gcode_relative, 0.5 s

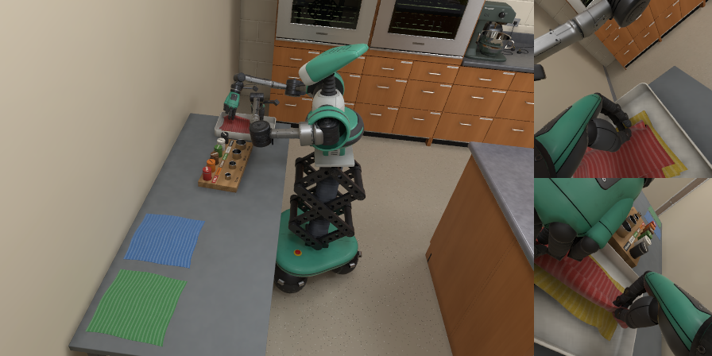R 537 -232 61, 20 -1 -98, 2 100 0, 0, tips 14 38 125, 25 48 125, 6 51 126, -10 43 56, -22 42 51. L 375 -226 61, 0 0 -100, 1 100 0, 0, tips 16 -41 123, 23 -56 125, 7 -55 124, -10 -43 56, -22 -42 51. Base. Camera 243 1696 1190, 3 -78 -62, -99 -9 7

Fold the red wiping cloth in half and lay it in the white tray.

T1 G91 G1 X-0.9 Y-16.6 Z-8.6 A0.1 B0.0 C-2.4 S0.5
T2 G91 G1 X0.7 Y-5.2 Z-9.7 A0.0 B0.0 C-2.6 S0.0
